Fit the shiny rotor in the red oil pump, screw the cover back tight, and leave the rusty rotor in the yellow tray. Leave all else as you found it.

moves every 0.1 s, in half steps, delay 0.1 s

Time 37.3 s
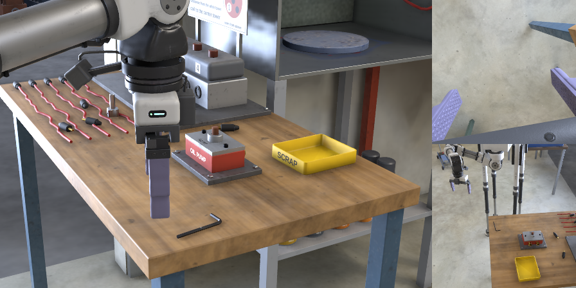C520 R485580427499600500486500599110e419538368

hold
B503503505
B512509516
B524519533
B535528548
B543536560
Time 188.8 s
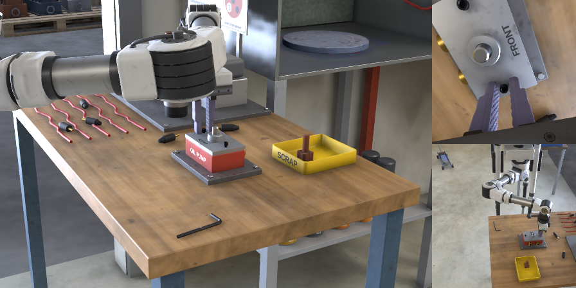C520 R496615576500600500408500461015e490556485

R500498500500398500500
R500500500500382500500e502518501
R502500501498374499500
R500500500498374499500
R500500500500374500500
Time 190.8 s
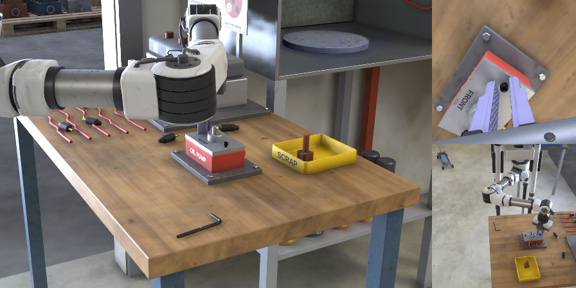C520 R496614576500600500488500599015e491565486

R500500500498372499500
R500500500498372499500
R500500500498374499500
R500500500498382499500
R500500500500422500500
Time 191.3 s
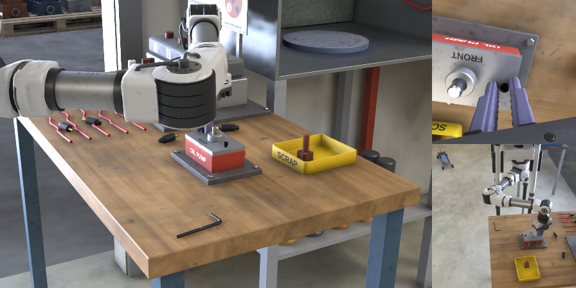C520 R496614576500600500410500543015e491566486

R500500500500468500500
hold
hold
R500500500500502500485
R500500500500506500500
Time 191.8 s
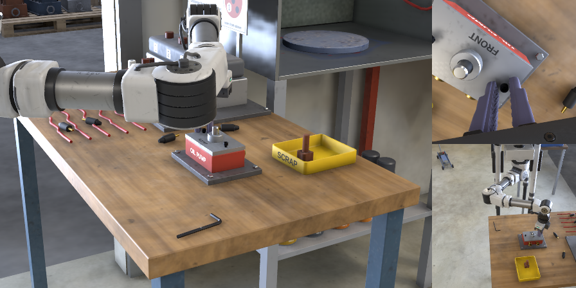C520 R496614576500600500402500521015e491566486

R500500500500512500500
R500500500500524500500
R500500500500550500500
R500500500502576501500
R500500500502600501500e500506500
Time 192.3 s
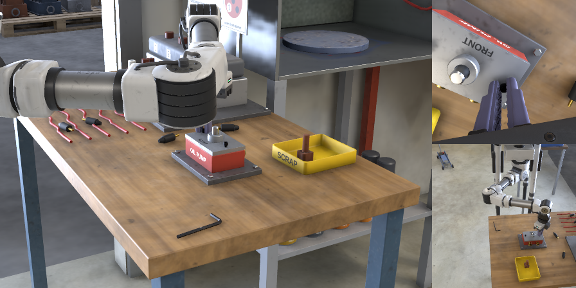C520 R496614576500600500415500552008e491565486

R500500500500616500500
R500500500500624500500
R500500500502628501500
R503500499502628501500
R501500498502626501500
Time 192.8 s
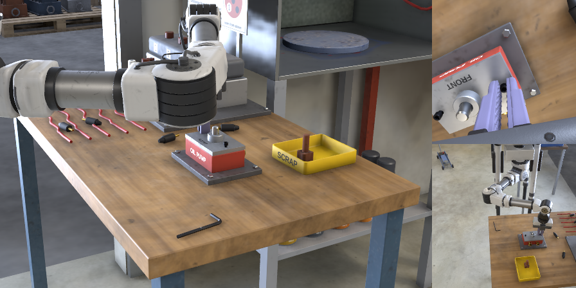C520 R496614576500600500494500600008e491565486

R501500498502626501500
R500500500500628500500e500496500
R501500498500628500500
R501500498500626500500
R501500498502626501500
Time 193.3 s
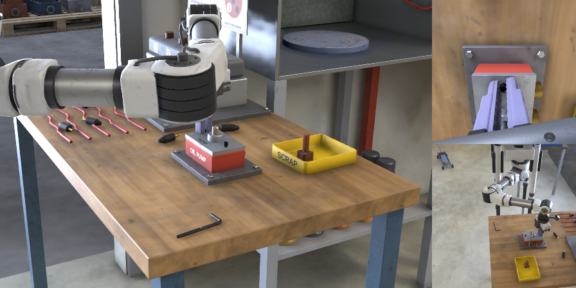C520 R496614576500600500587500549008e491563486

R501500498502628501500e499498497
R501500498500628500500
R501500498499628502500
R501500498500626500500
R501500498500626500500e500492500
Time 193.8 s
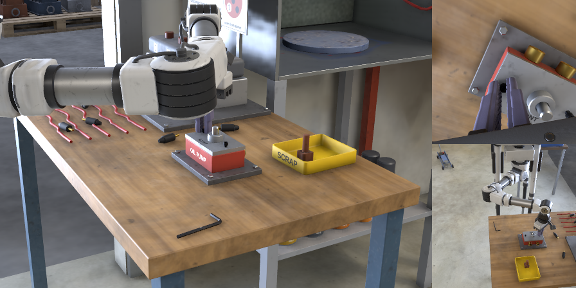C520 R496614576500600500582500442008e491561486

R500500500500626500500
R500500500502628501500
R500500500502628501500
R500500500502628501500e499494497
R500500500499626502500
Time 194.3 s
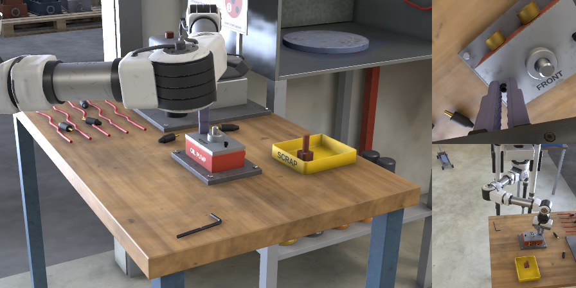C520 R496614576500600500484500401008e491559485

R500500500499626502500
R500500500502626501500
R500500500502620501500
R500500500500578500500e500498500
R500500500500532500500
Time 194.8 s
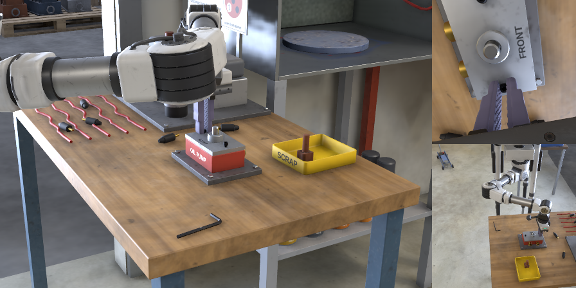C520 R496614576500600500405500470008e490556485

hold
hold
R500500500500498500510
R500500500500494500506
R500500500500486500500
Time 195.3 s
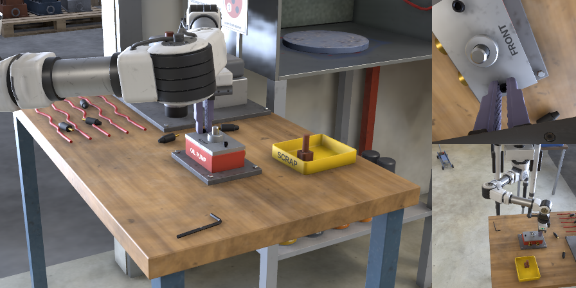C520 R496614576500600500404500471008e490557485

R500500500500476500500
R500500500500452500500
R500500500500424500500
R500500500498398499500
R500500500498384499500
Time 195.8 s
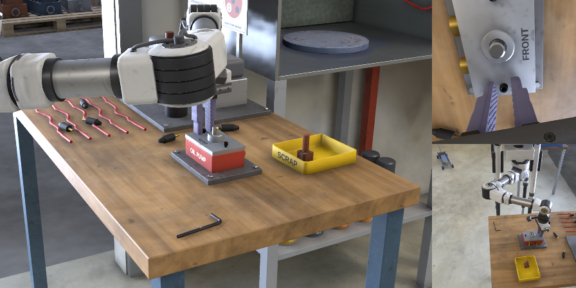C520 R496614576500600500440500420014e491558485

R500500500500376500500
R500500500500374500500
R500500500501372498500e501516498
R500500500499372497500
R500500500498374499500
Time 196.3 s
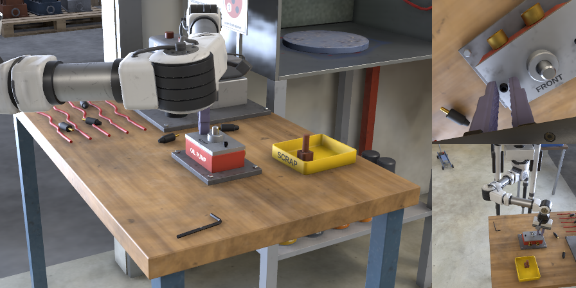C520 R496614576500600500535500406014e491561485

R500500500498374499500
R500500500500372500500
R500500500500372500500e501514503
R500500500498374499500
R500500500498374499500
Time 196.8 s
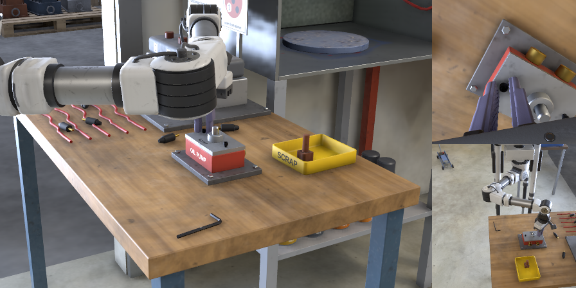C520 R496614576500600500600500490014e491563486

R500500500500372500500
R500500500500372500500
R500500500500374500500
R500498500498374499500e501508503
R500500500498374499500
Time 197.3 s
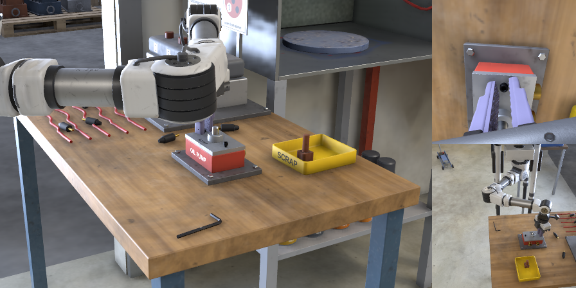C520 R496614576500600500552500585014e491564486

R500500500498372499500
R500500500500372500500
R500500500500372500500
R500500500500374500500e500510500
R500500500498374499500
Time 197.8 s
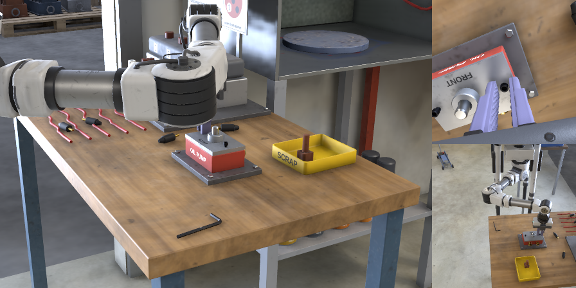C520 R496614576500600500437500578014e491566486

R500500500498374499500
R500498500498380499500
R500500500500422500500
R500500500500468500500
hold
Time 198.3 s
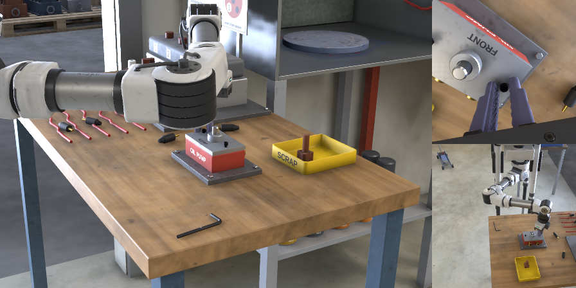C520 R496614576500600500402500520014e491566486

hold
R500500500500504500486
R500500500500506500500
R500500500500512500500
R500500500500524500500
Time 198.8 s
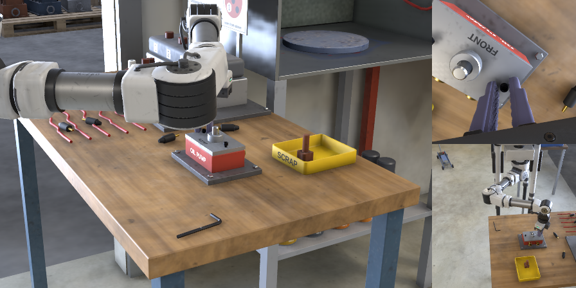C520 R496614576500600500404500526009e491566486

R502500501500550500500
R502500501500576500500
R502500501500600500500
R502500501502618501500e500502500
R502500501503626499500
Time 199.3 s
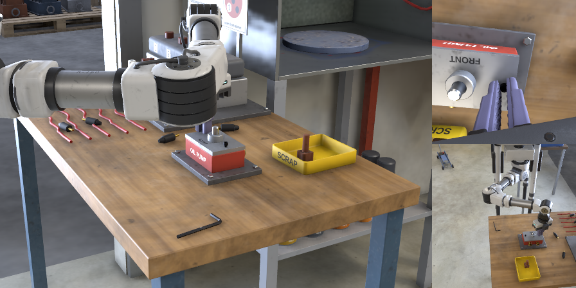C520 R496614576500600500452500587009e491565486

R502500501503628499500
R503500499500628500500e500498500
R503500499500628500500
R503500499500626500500
R503500499502626501500
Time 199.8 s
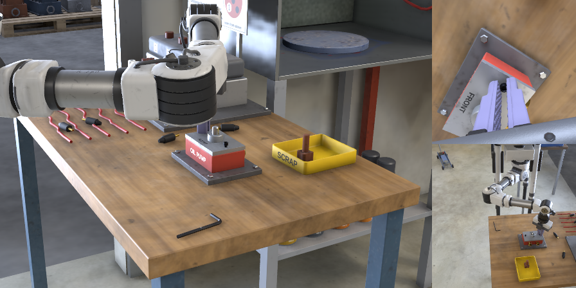C520 R496614576500600500548500588009e491564486

R501500498502628501500
R501500498500628500500e500500500
R501500498500628500500
R501500498500626500500
R501500498500626500500
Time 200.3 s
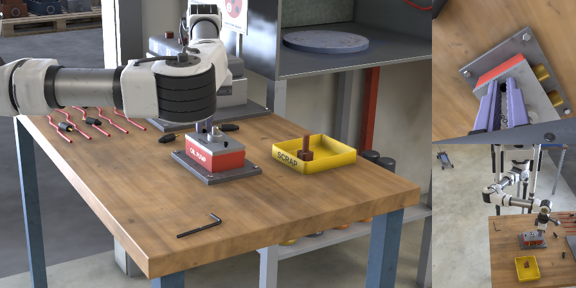C520 R496614576500600500600500495009e491563486

R501500498500628500500
R501502498500628500500
R501502498500628500500
R501502498499626502500e500498500
R500502500501626503500
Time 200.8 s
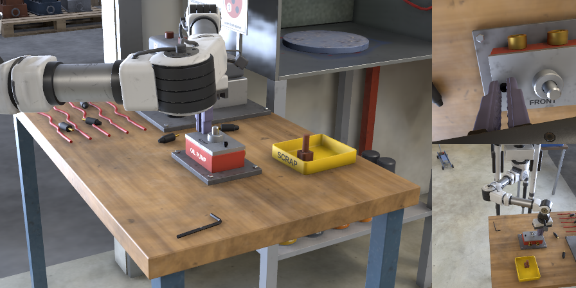C520 R496614576500600500529500404009e491561486

R500502500502628501500
R500502500500628500500
R500502500500626500500
R500502500500626500500
R500502500502628501500e499494497
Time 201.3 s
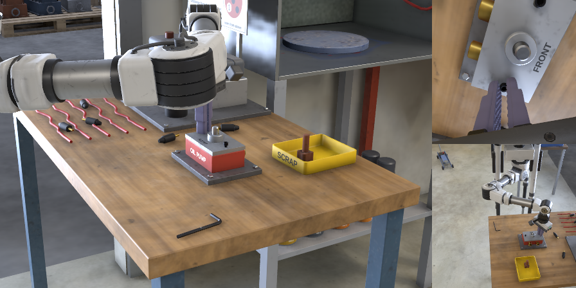C520 R496614576500600500426500433009e491557486

R500502500502620501500
R500502500502578501500
hold
hold
hold
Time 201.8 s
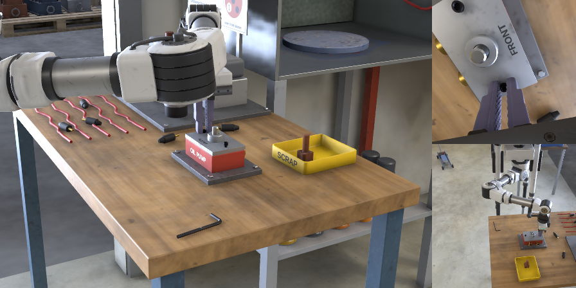C520 R496614576500600500404500473009e490557485

R500502500500498500510
R500502500500494500506
R500502500500486500500
R500500500500474500500
R500498500498450499500
R500498500498424499500
R500500500500400500500
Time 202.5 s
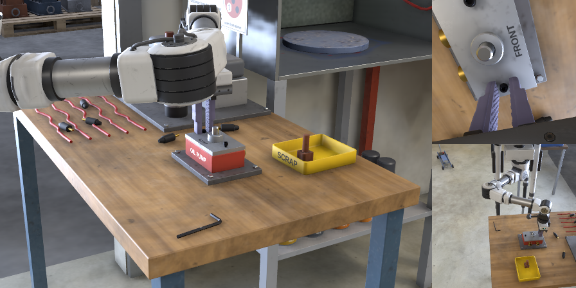C520 R496614576500600500414500449015e490557486

R502500501500384500500e501514498
R500500500498374499500
R500500500498372499500
R500500500500374500500
R500500500500374500500e501514498
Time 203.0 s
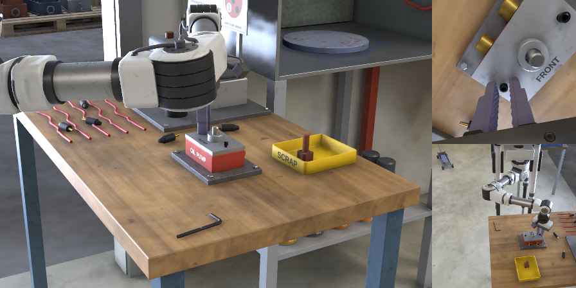C520 R496614576500600500513500401015e491560486

R500500500500372500500
R500500500498372499500
R500500500498374499500
R500500500500374500500
R500500500500372500500
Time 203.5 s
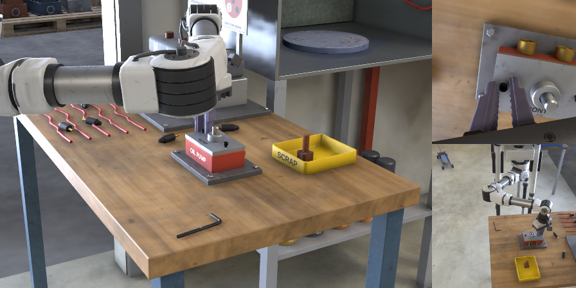C520 R496614576500600500595500468015e491562486

R500500500501372498500
R500498500501374498500e501514503
R500498500498374499500
R500500500498372499500
R500502500498372499500
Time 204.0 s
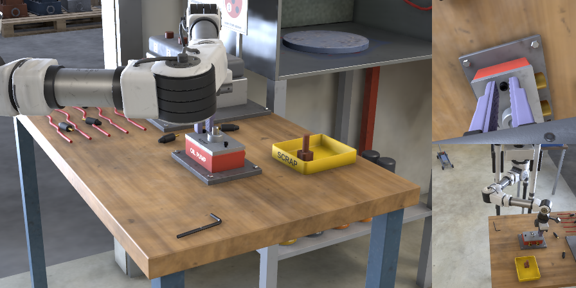C520 R496614576500600500578500563015e491564486

R500500500500374500500
R500500500500374500500
R500500500498374499500e501512503
R500500500498372499500
R500500500498372499500
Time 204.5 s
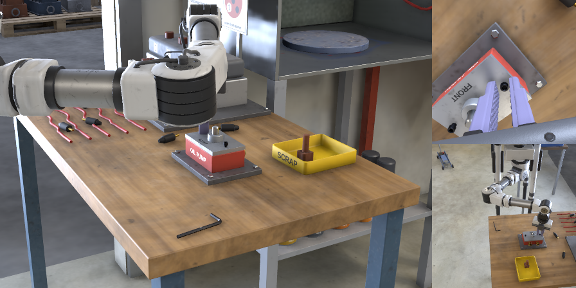C520 R496614576500600500466500594015e491566486

R500500500498372499500
R500500500498374499500
R500500500500382500500
R500500500500422500500e500510500
hold
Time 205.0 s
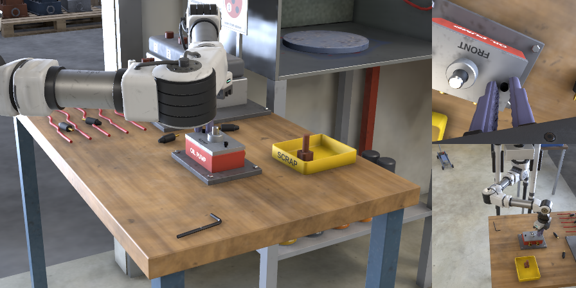C520 R496614576500600500403500523015e491566486

hold
hold
R500500500500502500485
R500500500500504500500
R500500500500512500500
